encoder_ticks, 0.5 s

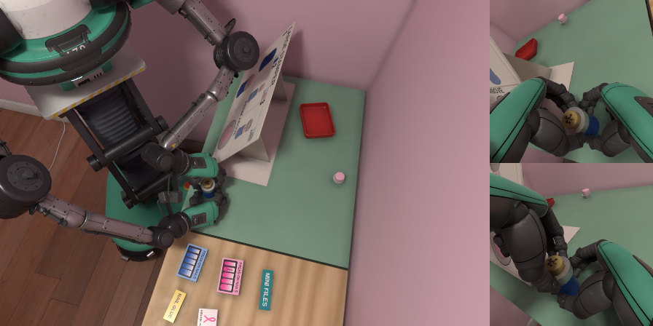R joints 71 6 -137 55 -152 -40 -72, 373 103 19, -61 51 -60, 63 77 0, 31, tips 16 23 124, 25 69 126, 7 69 125, -10 43 56, -22 41 51. L joints 47 27 -85 102 27 -113 142, 366 109 58, -1 -2 -100, -35 -94 2, 36, tips 14 -20 124, 24 -71 125, 5 -70 125, -10 -41 57, -22 -41 51. Torso joints 358. Base. Camera 723 -54 939, -35 29 -89, 62 79 2
2853,2115,491,2671,322,1593,1228,31,16,23,124,25,69,126,7,69,125,-10,43,56,-22,41,51,2587,2358,1081,3213,2356,767,3667,36,14,-20,124,24,-71,125,5,-70,125,-10,-41,57,-22,-41,51,358,0,0,2048

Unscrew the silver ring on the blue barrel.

2852,2114,490,2673,322,1596,1227,16,19,51,115,21,53,120,6,56,120,-10,43,56,-21,40,52,2622,2381,1034,3250,2347,802,3615,42,15,-17,125,24,-73,125,6,-74,125,-10,-41,57,-22,-40,51,357,0,0,2048
